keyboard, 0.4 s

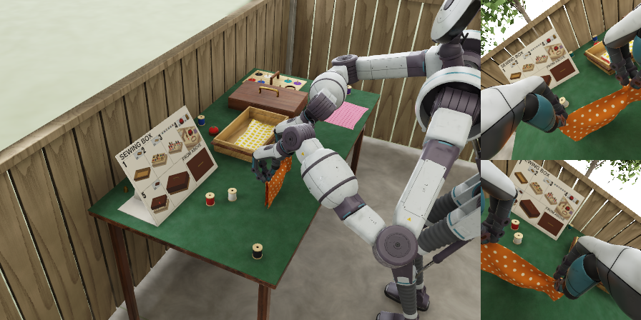R 181 1014 1479, -2 100 -2, -89 -1 45, 0, tips 21 42 153, 31 60 154, 6 57 153. L 101 1006 1310, 1 100 3, 90 1 -45, 0, tips 20 -51 153, 31 -62 154, 6 -61 154. Base. Camera 1158, 0 58 81, 100 -1 0

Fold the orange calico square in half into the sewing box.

R> d23 r5 w59 L> d22 r3 w59 i1
